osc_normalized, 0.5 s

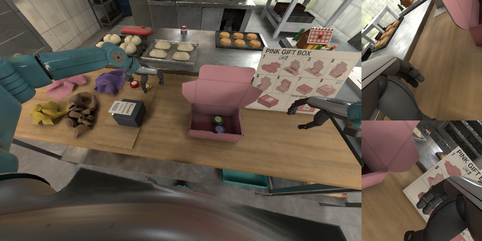R 453 -359 173, 8 3 -100, 94 34 9, 44, tips 15 17 124, 21 76 125, 4 76 125. L 571 242 125, 2 -3 -100, -75 66 -3, 78, tips 15 0 124, 22 -93 125, 4 -93 126. Base. Camera 124 14 541, 54 11 -83, 19 -98 0

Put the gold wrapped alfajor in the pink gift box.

[0.000, 0.000, 0.000, 0.000, 0.000, 0.000, 0.08, 0.000, 0.000, 0.000, 0.000, 0.000, 0.000, 0.000, 0.000, 0.000, 0.510, 0.491, -0.065, 0.000, -0.010, 0.487, -0.63, 0.000, 0.000, 0.000, 0.000, 0.000, 0.000, 0.000, 0.000, 0.000, 0.000, 0.000, 0.000]
